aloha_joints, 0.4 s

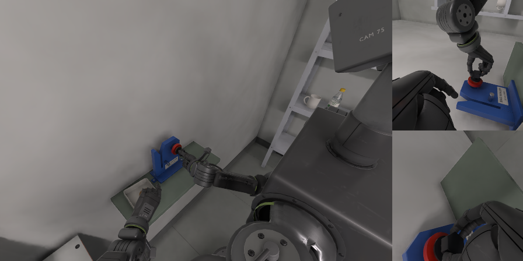R joints 4 4 -42 108 -49 -81 -159, 497 -81 140, 100 -1 0, -1 -59 -81, 24, tips 13 23 104, 20 59 105, 5 59 104, -8 34 53, -17 33 48. L joints 73 67 -124 117 -109 -34 132, 428 144 144, 70 -42 -58, 0 81 -58, 44, tips 13 0 105, 13 -78 106, 5 -37 62, -9 -34 56, -18 -33 50. Torso joints 793. Base. Camera 115 325 715, 48 -62 -62, -75 -66 7
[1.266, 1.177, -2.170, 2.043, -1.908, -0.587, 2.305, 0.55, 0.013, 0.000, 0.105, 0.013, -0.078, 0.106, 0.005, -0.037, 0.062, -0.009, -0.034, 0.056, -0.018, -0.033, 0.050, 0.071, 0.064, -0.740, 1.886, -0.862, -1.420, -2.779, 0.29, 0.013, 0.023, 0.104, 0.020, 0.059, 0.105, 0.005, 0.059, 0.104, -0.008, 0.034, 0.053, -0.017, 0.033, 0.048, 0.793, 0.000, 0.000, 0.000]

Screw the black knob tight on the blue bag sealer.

[1.266, 1.176, -2.169, 2.042, -1.908, -0.587, 2.305, 0.55, 0.013, 0.000, 0.105, 0.013, -0.078, 0.106, 0.005, -0.037, 0.062, -0.009, -0.034, 0.056, -0.018, -0.033, 0.050, 0.008, 0.071, -0.624, 2.004, -0.600, -1.287, -2.639, 0.10, 0.014, 0.039, 0.099, 0.019, 0.049, 0.103, 0.005, 0.050, 0.102, -0.008, 0.034, 0.050, -0.017, 0.033, 0.045, 0.793, 0.000, 0.000, 0.001]
